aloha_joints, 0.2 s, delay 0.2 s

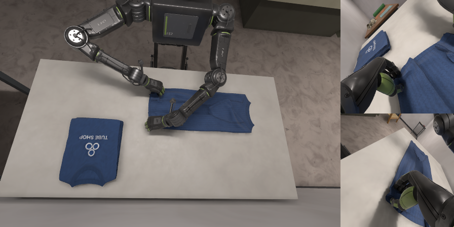R joints 87 54 -115 124 92 -32 -30, 322 -104 818, 0 3 -100, -1 100 3, 29, tips 15 22 124, 21 66 125, 4 66 125, -13 66 121, -27 68 109. L joints 70 0 -76 48 96 -60 -54, 541 -109 819, 0 -3 -100, 1 100 -3, 27, tips 15 -25 124, 21 -67 126, 4 -66 125, -13 -65 122, -28 -68 109. Torso joints 386. Base. Camera 772 -98 1740, -31 9 -95, -2 99 10
[1.213, 0.000, -1.319, 0.833, 1.673, -1.051, -0.937, 0.28, 0.015, -0.025, 0.124, 0.021, -0.067, 0.126, 0.004, -0.066, 0.125, -0.013, -0.065, 0.122, -0.028, -0.068, 0.109, 1.520, 0.945, -2.015, 2.158, 1.600, -0.564, -0.528, 0.30, 0.015, 0.022, 0.124, 0.021, 0.066, 0.125, 0.004, 0.066, 0.125, -0.013, 0.066, 0.121, -0.027, 0.068, 0.109, 0.386, 0.000, 0.000, 0.000]

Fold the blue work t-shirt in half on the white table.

[1.206, 0.016, -1.317, 0.845, 1.673, -1.054, -0.943, 0.13, 0.015, -0.031, 0.124, 0.021, -0.058, 0.126, 0.004, -0.058, 0.125, -0.013, -0.055, 0.122, -0.028, -0.059, 0.109, 1.514, 0.930, -2.014, 2.154, 1.587, -0.558, -0.509, 0.15, 0.015, 0.030, 0.124, 0.021, 0.058, 0.125, 0.004, 0.058, 0.125, -0.013, 0.058, 0.122, -0.028, 0.059, 0.109, 0.386, 0.000, 0.000, 0.000]
